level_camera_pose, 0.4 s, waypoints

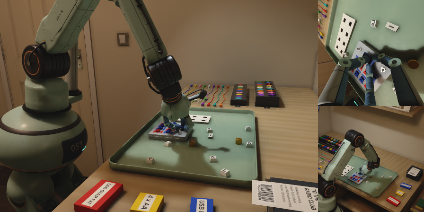R 66 308 848, 23 80 56, -29 60 -75, 12, tips 0 -13 145, 14 3 146, -15 4 146. Base. Camera 352, -1 27 96, 100 4 0
R517577462523580556471560425012t500500500i500500500m500500500 B500500500

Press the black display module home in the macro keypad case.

R517579462522581554470558424001t500503499i495501498m507501497
